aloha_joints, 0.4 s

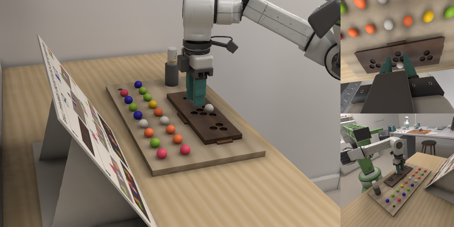R joints 40 109 -76 116 113 -94 65, 780 106 75, -1 0 -100, 23 -97 0, 35. Torso joints 196. Camera 954 1120 532, -10 -89 -44, -99 10 1
[0.698, 1.894, -1.331, 2.021, 1.973, -1.633, 1.143, 0.37, 0.196]

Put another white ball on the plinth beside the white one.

[0.517, 1.859, -1.417, 1.709, 1.884, -1.677, 0.999, 0.37, 0.196]
